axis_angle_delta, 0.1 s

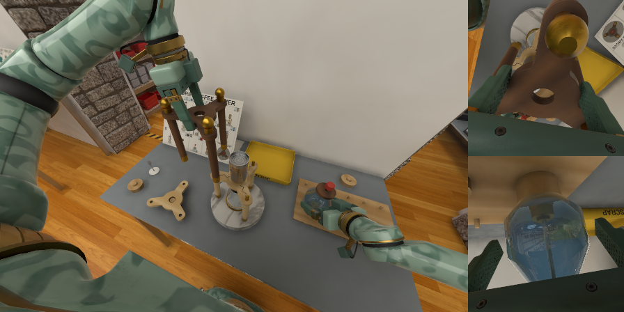R 503 -151 845, 68 36 -64, -48 88 -1, 110. L 427 244 1143, 4 -20 -98, 97 25 -1, 78. Base. Head 22 46. Camera 151 31 1349, 64 26 -72, 37 -93 0

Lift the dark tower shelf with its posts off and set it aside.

right position: -1.8 -0.8 2.1; rotation: 0.15 0.06 0.99 0.3
left position: 2.1 4.6 0.0; rotation: 0.11 -0.05 0.99 2.8; gripper: 6.6
base: 0.0 0.0 0.0
